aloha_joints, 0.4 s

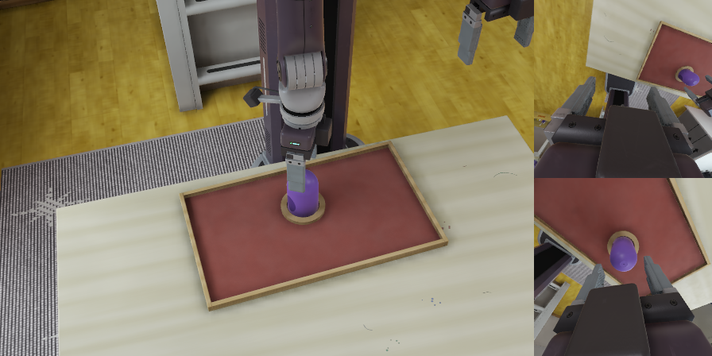R joints 12 56 20 96 2 7 -66, 433 -256 114, 1 -1 -100, 79 -61 2, 72. L joints -20 39 5 99 -1 37 20, 475 57 304, 0 0 -100, 0 -100 0, 94. Torso joints 884. Base. Camera 1114 -546 954, -62 20 -76, 37 93 -5
[-0.341, 0.675, 0.089, 1.720, -0.015, 0.654, 0.353, 1.00, 0.205, 0.981, 0.351, 1.671, 0.029, 0.117, -1.148, 0.77, 0.884, 0.000, 0.000, 0.000]

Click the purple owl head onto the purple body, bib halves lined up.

[-0.341, 0.658, 0.127, 1.695, -0.015, 0.657, 0.353, 1.00, 0.207, 0.761, 0.307, 2.004, 0.044, 0.054, -1.165, 0.77, 0.884, 0.000, 0.000, 0.000]
